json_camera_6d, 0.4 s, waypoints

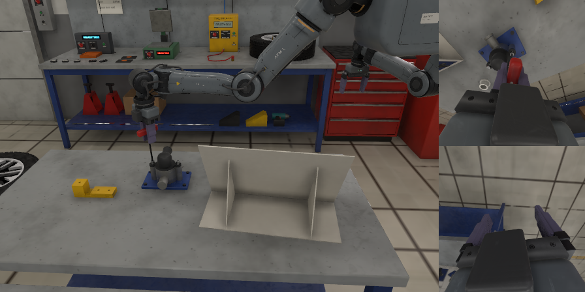R 635 -270 1580, -1 84 54, 98 -9 15, 94. L -247 -28 1163, 3 88 47, -71 -32 63, 22. Base. Camera 1554, -2 -88 -47
{"right": {"position": [0.635, -0.270, 1.580], "rotation": [-0.173, -0.536, 0.827, 0.985, -0.085, 0.151], "gripper": 0.094}, "left": {"position": [-0.247, -0.028, 1.163], "rotation": [-0.707, 0.347, -0.616, -0.707, -0.315, 0.633], "gripper": 0.022}, "base": [0.000, 0.000, 0.000]}

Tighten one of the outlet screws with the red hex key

{"right": {"position": [0.635, -0.270, 1.580], "rotation": [-0.173, -0.536, 0.827, 0.985, -0.085, 0.151], "gripper": 0.094}, "left": {"position": [-0.247, -0.028, 1.163], "rotation": [0.154, 0.461, -0.874, -0.988, 0.093, -0.125], "gripper": 0.000}, "base": [0.000, 0.000, 0.000]}
